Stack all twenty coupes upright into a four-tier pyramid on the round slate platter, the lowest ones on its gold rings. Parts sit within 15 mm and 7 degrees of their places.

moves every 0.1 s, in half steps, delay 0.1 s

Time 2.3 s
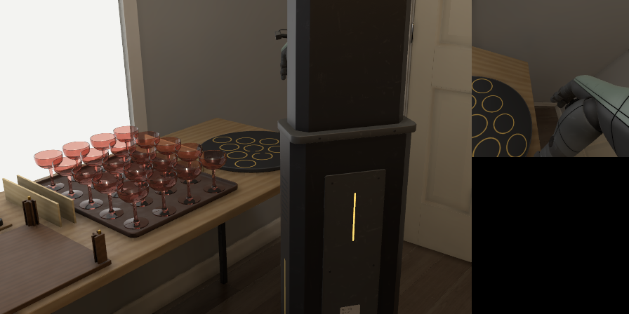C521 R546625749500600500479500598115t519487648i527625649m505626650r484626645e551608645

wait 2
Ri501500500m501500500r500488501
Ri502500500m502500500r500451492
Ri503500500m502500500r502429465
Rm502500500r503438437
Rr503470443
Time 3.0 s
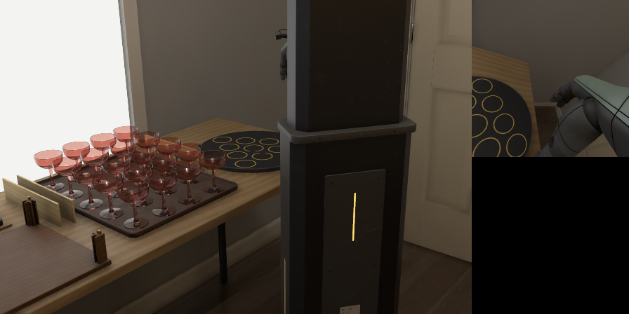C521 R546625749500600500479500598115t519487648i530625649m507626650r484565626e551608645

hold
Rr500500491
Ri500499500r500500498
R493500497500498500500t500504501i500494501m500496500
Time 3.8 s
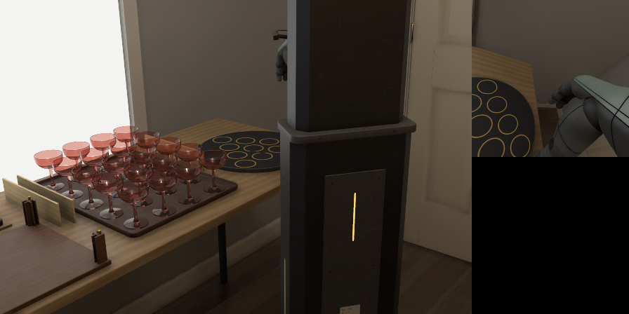C521 R542625747500600500475500597105t520494649i530618650m508619650r486549580e549609644

R408502450500476500500t500504501r500500499
R405502449500476500500t500514502i500493501m500492500r500500497
R405504449499476502500t500501500i499500500m501500500r500500499
R403502448499476502500t500505500i500498500m500498500r500500499
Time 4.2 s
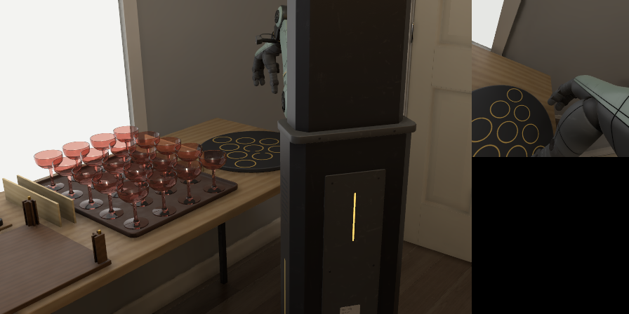C521 R522625736501600501459500591093t520501650i531613650m508613650r486549579e543613637

R403502448497476501500t500493498i500503499m500502500r500500502
R405502449499476502500
R405504449499476502500t500495499m500501500
R405502449500476500500t500498500
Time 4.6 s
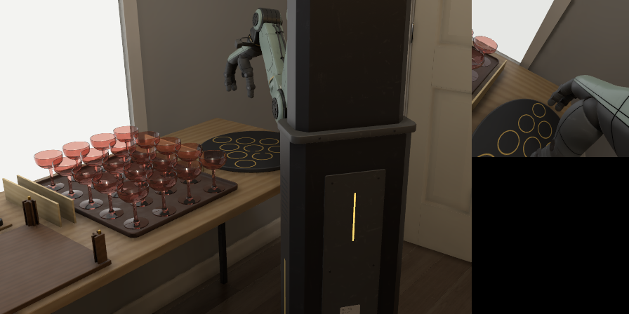C521 R498626723500600501441500581094t520500648i531613650m508613650r486549580e536616630

R405502449500474500500
R405504449499474502500
R405502449497476501500
R403502448497476501500
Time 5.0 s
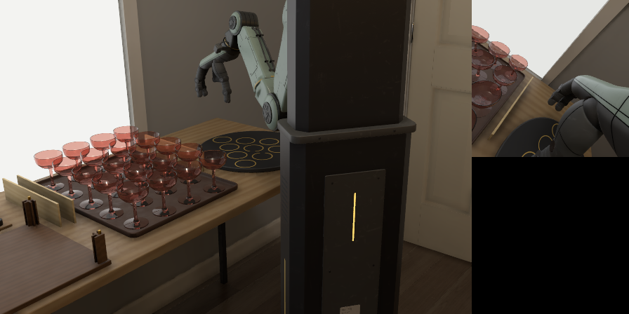C521 R480627713501600501428500570096t520499649i531614650m508613650r486549580e531616628

R405502449499476502500
R405502449499476502500
R405502449499476502500
R405502449499476502500
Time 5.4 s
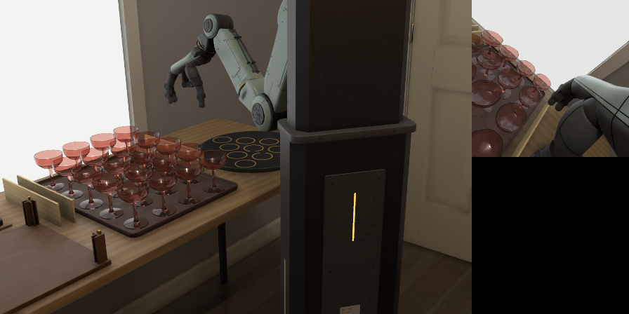C521 R458627701501600500417501555095t520499649i531614650m508613650r486549580e524615626

R405502449499476502500
R405502449501476503500
R403502448501476503500
R405502449499476502500
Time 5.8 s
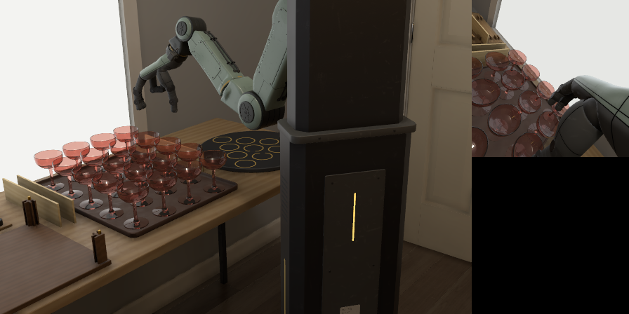C521 R437628689501600500408500539095t520499649i531614650m508613650r486549580e515613626

R404500450499476502500
R405502449499476502500
R405502449499476502500
R404502450501476503500
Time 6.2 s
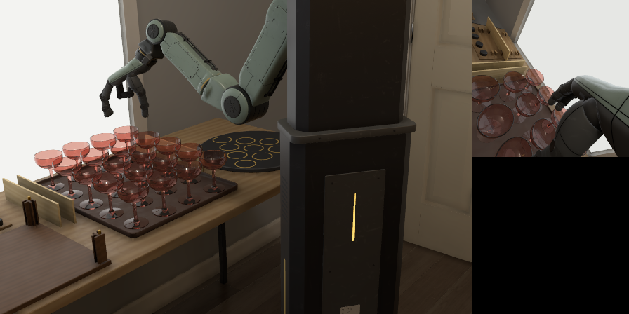C521 R413628676501600500402501519095t520499649i531614650m508613650r486549580e501607626

R404500450501476503500
R405500449499476502500
R404502450499476502500
R413508455501478503500
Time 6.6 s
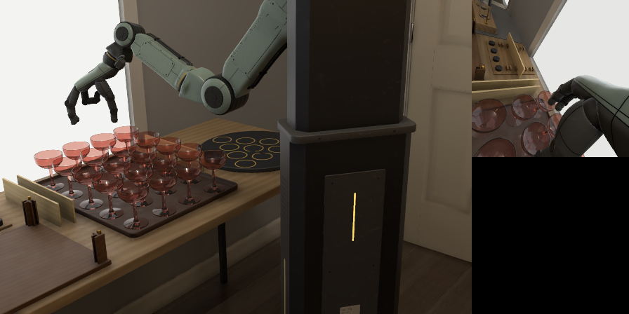C521 R391629664501600500400501500095t520499649i531614650m508613650r486549580e488599626

R429512462501480503500
R450516474499484502500
R473514487499490502500
R488510497501496503500
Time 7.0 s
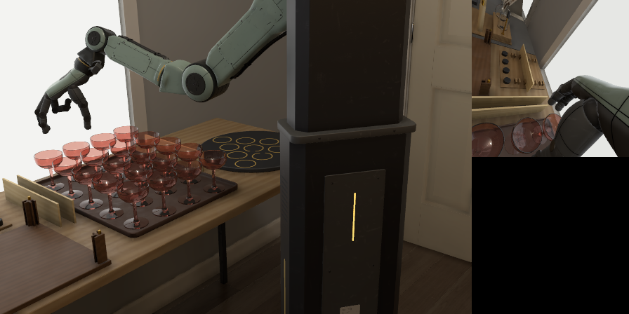C521 R377632656501600500401501485095t520499649i531614650m508613650r486549580e480592626

hold
hold
hold
hold
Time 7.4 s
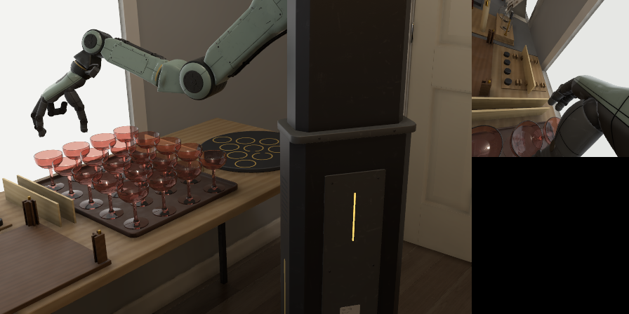C521 R376633656500600500401500484095t520499649i531614650m508613650r486549580e480592626

R501502503
R502512501e499510502
R500528500e500528500
R500542500e500540500
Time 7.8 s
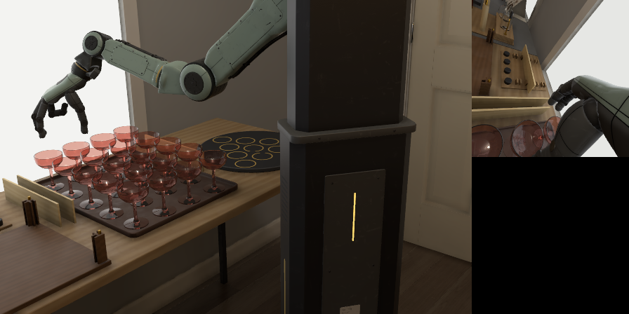C521 R377636656500600500401500485095t520499649i531614650m508613650r486549580e480595626

R500550500e502542501
R500546500e502540501
R500540500e500540500
R500536500e499540502
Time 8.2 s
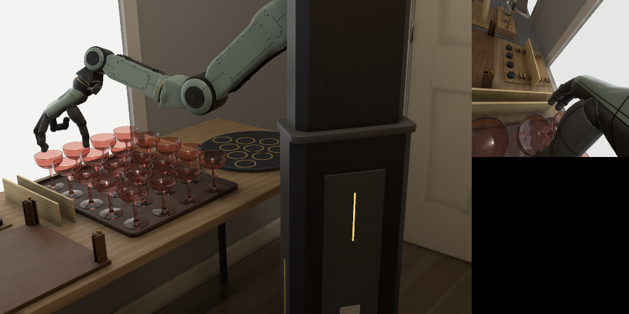C521 R376645656500600500401500485095t520499649i531614650m508613650r486549580e480602626

R502530501e499540502
R500514500e499526502
R500502500
hold
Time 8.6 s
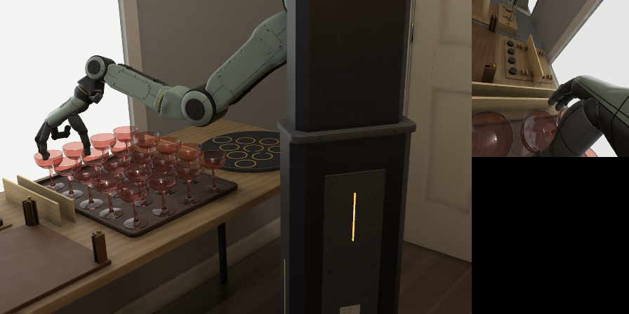C521 R376650656500600500401500485095t520499649i531614650m508613650r486549580e480610626

hold
hold
R499518502t500502500i500498500m500499500
R498534504t500504501i500497501r500500499
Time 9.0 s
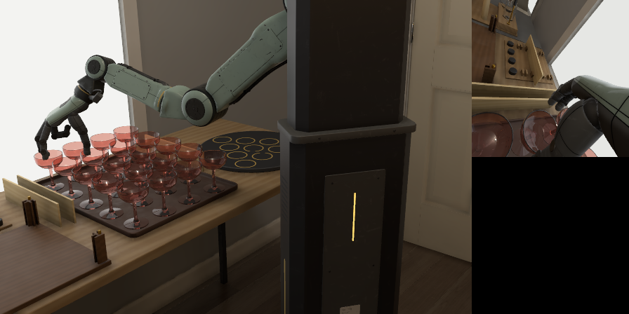C521 R376651656500600500401500485095t520499649i531614650m508613650r486549580e480609626

R501534503t500508501i500495501m500496500r500500497
R502524501t500503500i500496500m500497500r501500500
R500514500t500502500m500495500r500500501
R500506500t500501499i500497499m500495500
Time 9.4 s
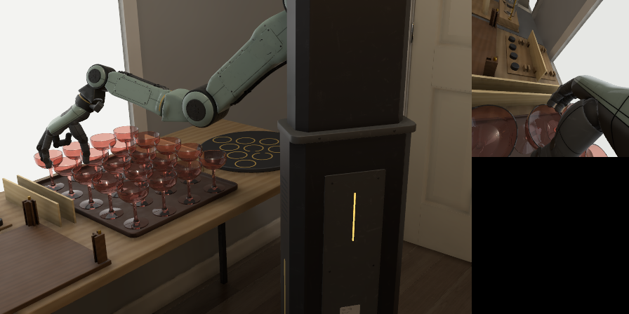C521 R376657657500600500401500485085t520505649i531608650m508610650r487549579e481610626

R500504500t500503500i500495500m500495500
Ri500494500m500495500
R500502500t500504500i500499500m500495500
R500502500t500499500m500495500
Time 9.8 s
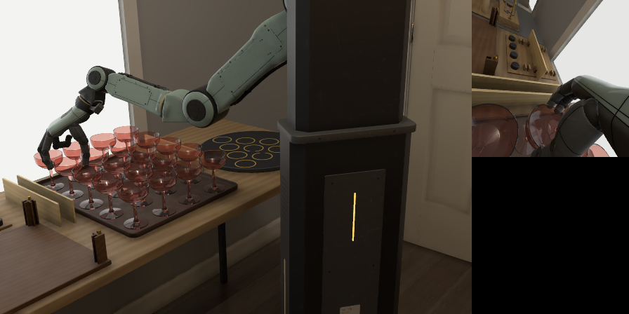C521 R376658657500600500401500485078t520506649i531605650m508603650r486549580e481610626

Ri500499500m500499500
R502502501t500505500i500496500m500498499r500500499
Rt500511500i500493500m500496499r500500496
R500502500t500514500i500493500m500495499
Rm500495500r500500496
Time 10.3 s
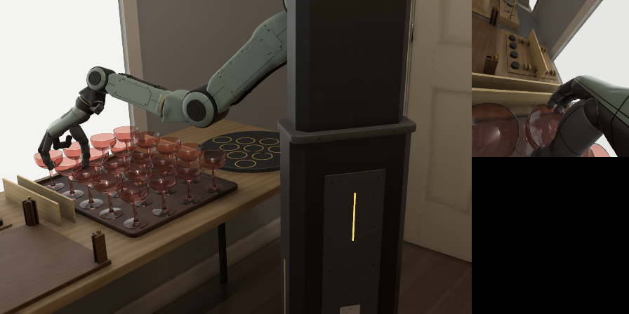C521 R376658657500600500401500485077t520507649i531603650m508603649r486549579e481610626

Rt500514500i499492500m500493500r500500497
R500498500r500500497
R500490500r500501497
R500478500r500501497
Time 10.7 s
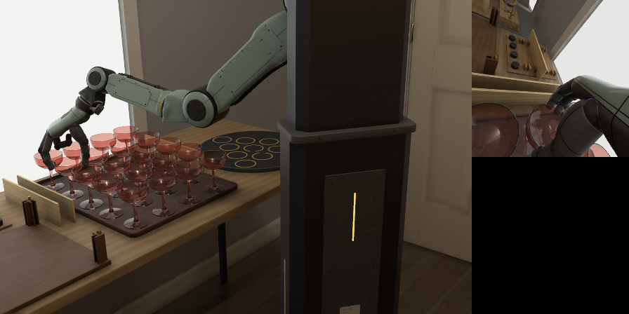C521 R376659657500600500401500485075t519507649i531602650m508602650r486549574e481610626

R500456500
R500436500498502499500t501514500r500501497
R502416501498504499500
R502406501500506500500r500501497
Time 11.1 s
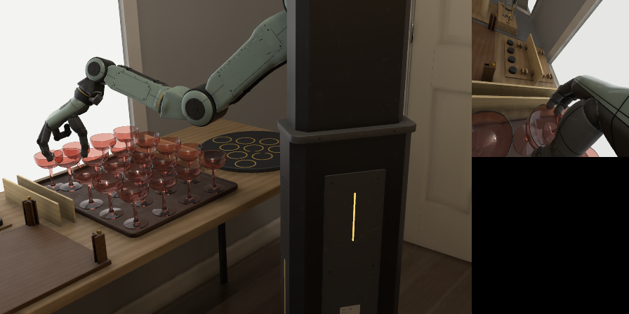C521 R376650657500600500401500485075t519507649i531602650m508602650r486550571e480609626

R507402503500508500500
R516410508500510500500
R532426517500510500500
R547444527498508499500
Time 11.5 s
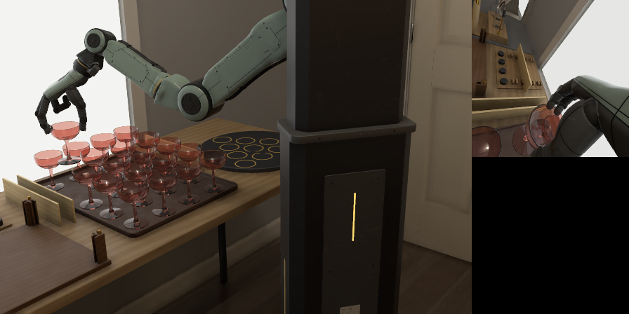C521 R378629658499600500400499491075t520507649i531602650m508602650r486551568e478606628

R566464538498508499500
R581482545499510497500
R590494549499510497500
R591498552500510500500
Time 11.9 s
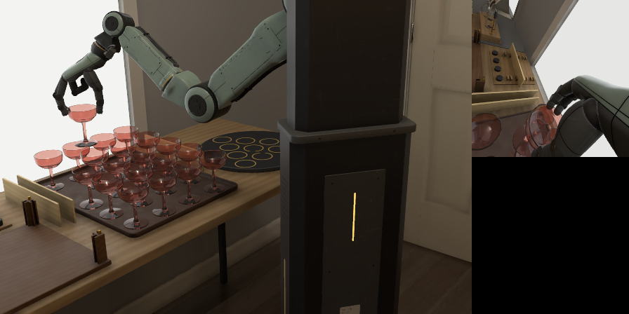C521 R394620667499600500400499500075t520507649i531602650m508602650r486551568e486611632

R592502552500508500500
R592504552499508497500
R593504551499510497500
R594504553499510497500
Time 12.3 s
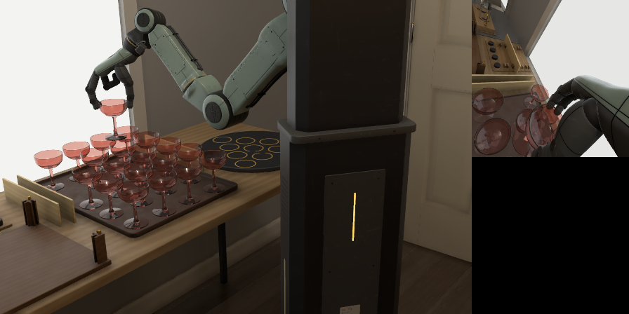C521 R412620677499600500400499506075t520507649i531602650m508602650r486551568e494616635

R594506553499508497500
R592504552501508498500
R593504551501510498500
R593504551499510497500
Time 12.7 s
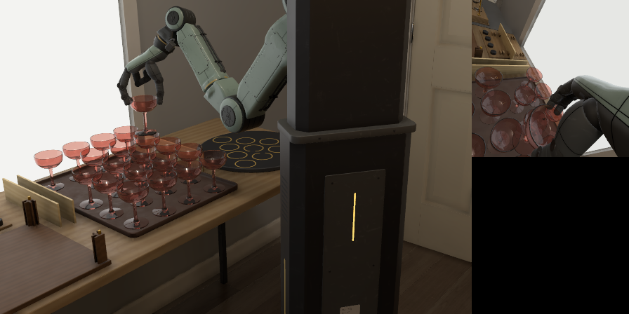C521 R432621689499600500401499513075t520507649i531602650m508602650r486551568e505620639

R592504552498510499500
R591502552500510500500
R591504552501510498500
R592508550499508497500
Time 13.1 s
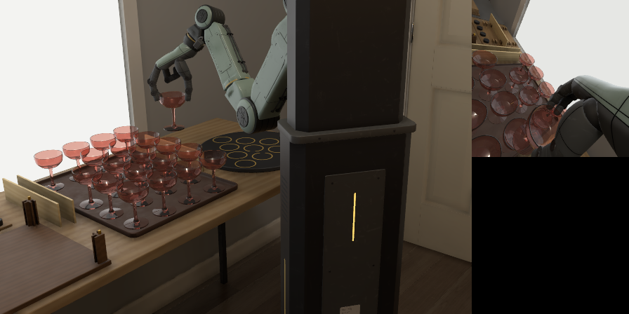C521 R453622700499600500402499521075t520507649i531602650m508602650r486551568e516622643

R592512550499508497500
R591516552501510498500
R589518551500510500500
R590520549500510500500
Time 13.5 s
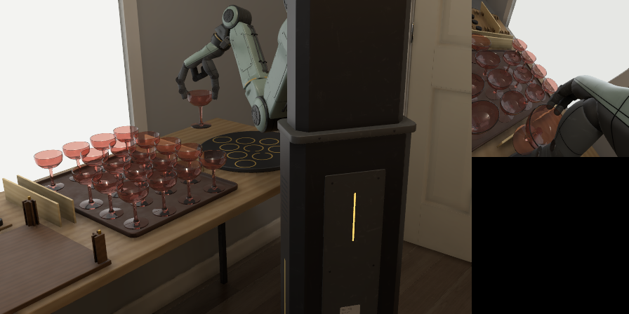C521 R476625713500600500404500528075t520507649i531602650m508602650r486551568e529623647

R590522549501510498500
R590524549501510498500
R589522551501510498500
R589522551501510498500
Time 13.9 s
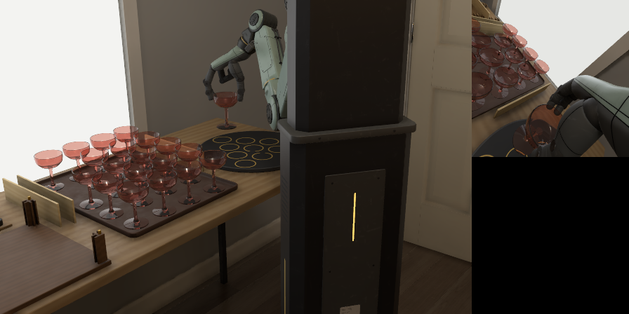C521 R496631724499600499407500536075t520507649i531602650m508602650r486551568e538623649

R590522549501510498500
R588524548501508498500
R588522548501508498500
R590522549503510499500
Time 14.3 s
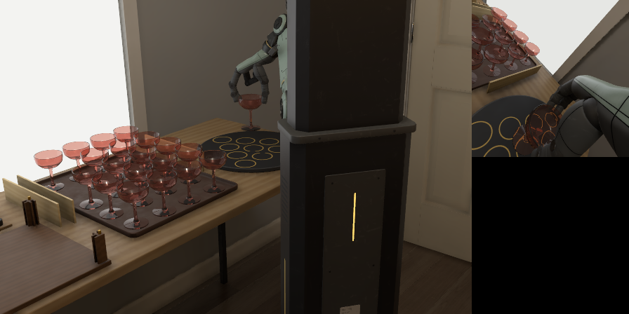C521 R513635734500600499409500541075t520507649i531602650m508602650r486551568e545621652

R590522549502510501500
R590522549500510500500
R584524546501510498500
R577528543501510498500
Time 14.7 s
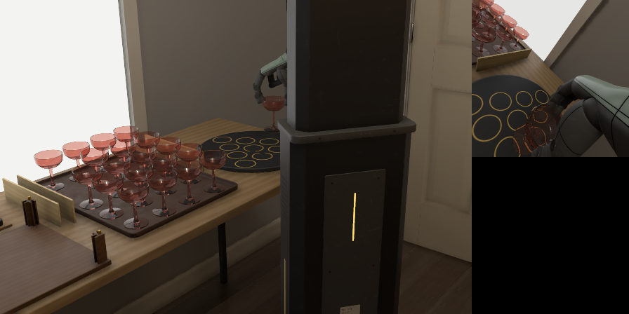C521 R533641745499600499412500548075t520507649i531602650m508602650r486551568e554617657

R563526536501508498500
R547522527503506499500
R528520515503504499500
R512514508501504498500
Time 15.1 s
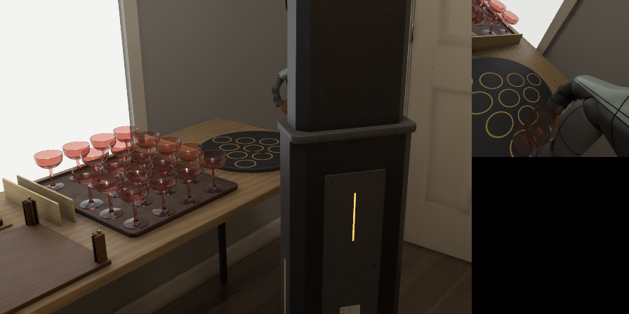C521 R548647753499600499415500553075t520507649i531602650m508602650r486551568e561612661

R503506504
hold
hold
R498514499
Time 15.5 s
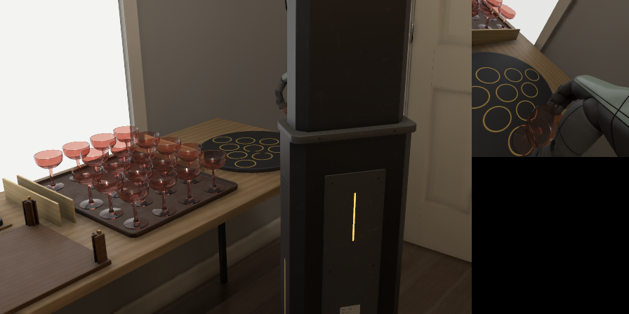C521 R549649754500600499416500554075t520507649i531602650m508602650r486551568e561612661

R498528499
R498530499
R497524501
R500518500
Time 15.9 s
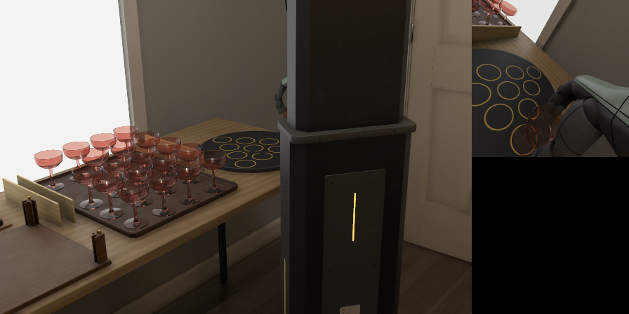C521 R549654754500600499416500554075t520507649i531602650m508602650r486551568e560613660

R500510500503500499500
R500504500
R500502500500500500500
R500502500
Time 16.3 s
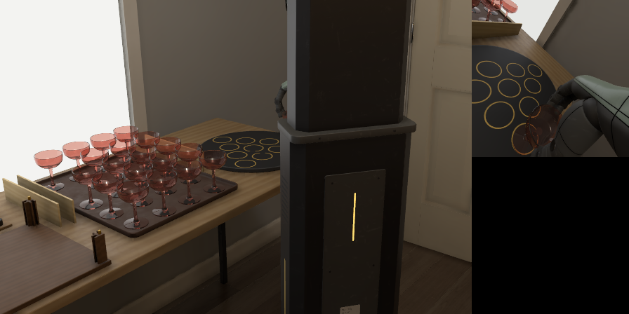C521 R549656754500600500416500554075t520507649i531602650m508602650r486551568e560614659

hold
Rt501511500i499495500m500495499r500501500
R500504500t500504500i500498500m500498500r500501500
Rt500499500i500501500m500501500r500499500
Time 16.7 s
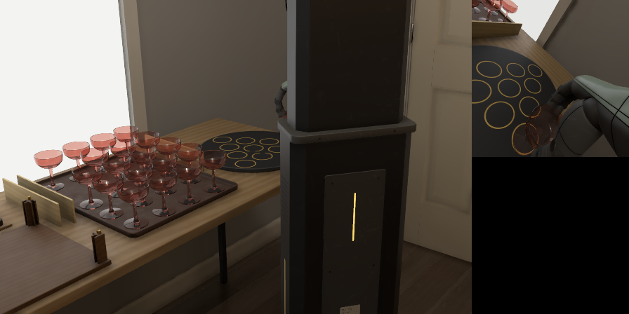C521 R549656754500600500416500554076t520507649i531602650m508601650r486551568e560614659

R500502500r500499500
Rt500499500i500501500m500501500
R500498500i500501500m500501500
R501496498t500497500i500503500m500503500
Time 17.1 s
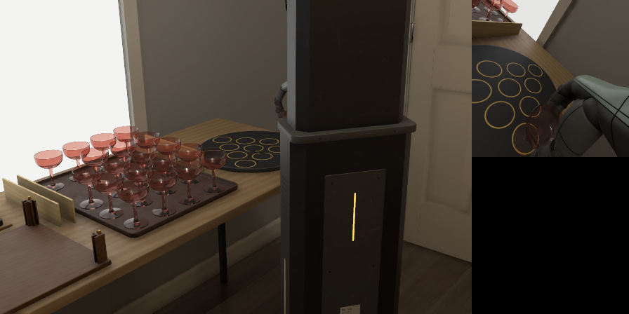C521 R549657754500600500416500554079t520505649i531603650m508603650r486551568e560614659

R503496499t499494500i500507500m500508500r500499503
R503496499t499495500r500499506
Rt499498500r500497508
Rt500501500r500499507
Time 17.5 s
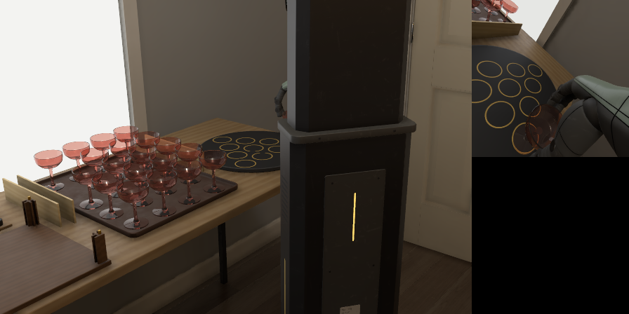C521 R549656754500600500416500554090t520500649i531609650m508609650r486550571e560614659

Rr500499506
hold
R500498500r500500502
R500486500
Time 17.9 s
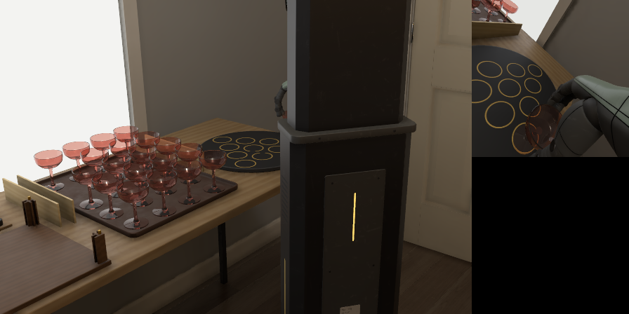C521 R549656754500600500416500554090t519501649i531610650m508611650r486548579e560614659

R498470499
R495448497
R489434495t500499500i500502500m500502500
R470436488t500498500i500503500m500503500
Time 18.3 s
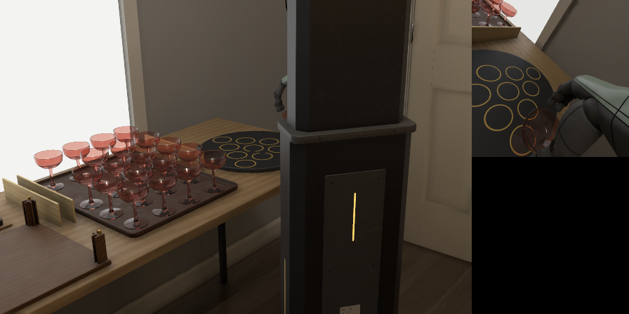C521 R549647754500600500416500554090t519501649i531610650m508611650r486548579e560613660

R448448480
R424468469
R410486462
R402498458
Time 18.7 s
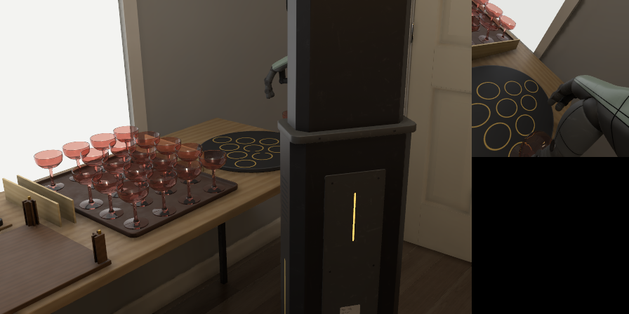C521 R538638749500600501416500554095t519499649i531613650m508613650r486548579e555615659

R401500458
R401502458
R402506458
R402506458
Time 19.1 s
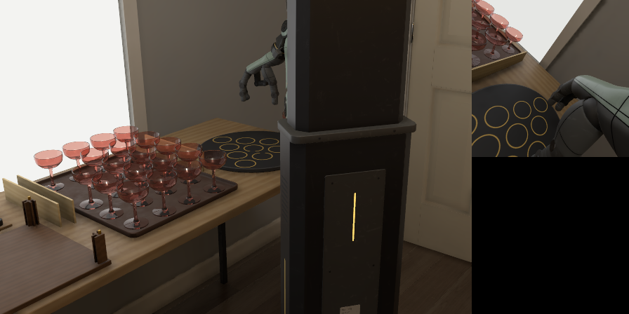C521 R516638740501600500416500555095t519499649i531613650m508613650r486548579e545621652

R402506458
R401506458
R401506458
R402504458
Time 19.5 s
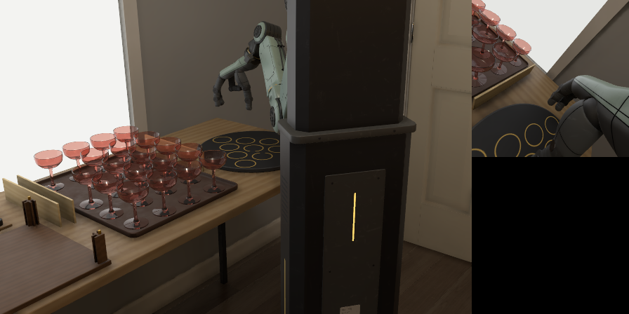C521 R494639730501600500416501554095t519499649i531613650m508613650r486548579e536625645

R403506457
R402506458
R402506458
R402506458
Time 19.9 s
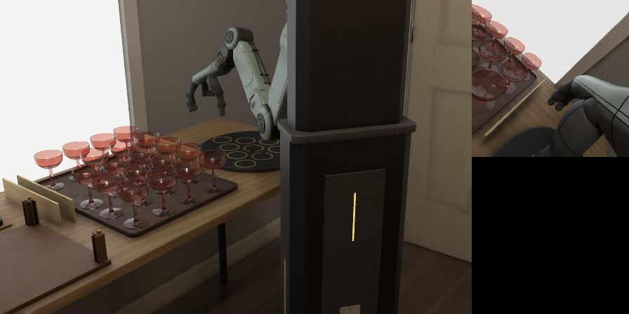C521 R473640721501600500416501555095t519499649i531613650m508613650r486548579e527627640

R402506458
R402504458
R401504458
R402506458
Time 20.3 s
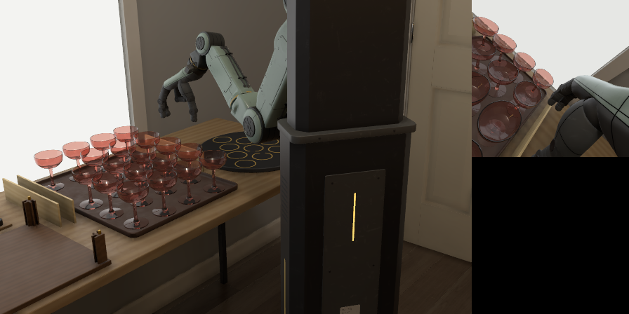C521 R451642712501600500416501554095t519499649i531613650m508613650r486548579e518627636

R402506458
R402506458
R403504457
R403504457
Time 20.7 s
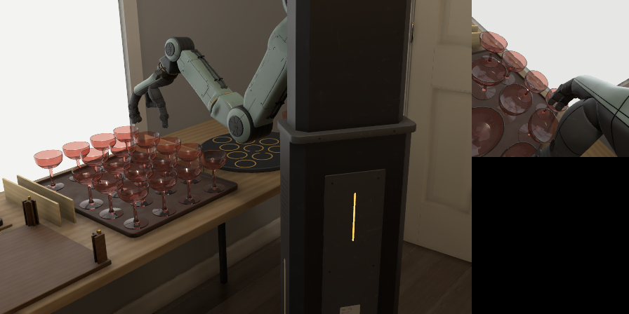C521 R429643702501600500416501554095t519499649i531613650m508613650r486548579e508624633

R402506458
R402504458
R402504458
R402506458
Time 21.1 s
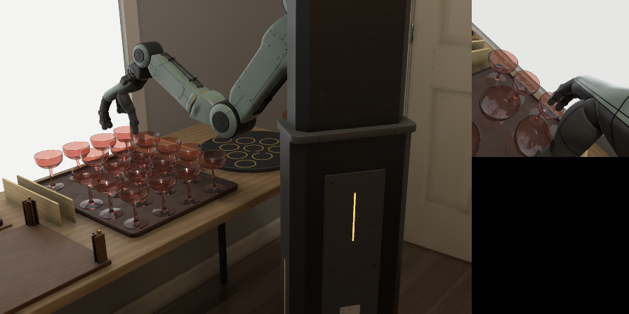C521 R407644693501600500416501554095t519499649i531613650m508613650r486548579e496620630

R402506458
R402504458
R402504458
R402504460
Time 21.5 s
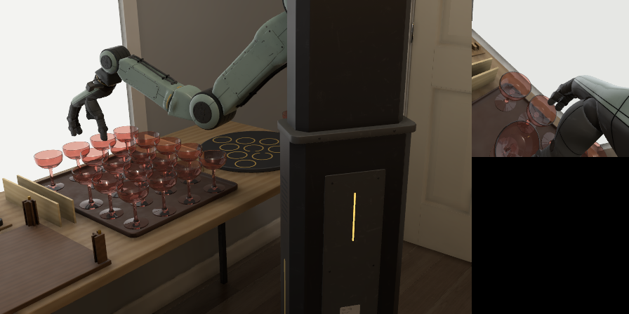C521 R385646683501600500416501554095t519499649i531613650m508613650r486548579e483611628

R405506462
R419512466
R435516474
R458516482
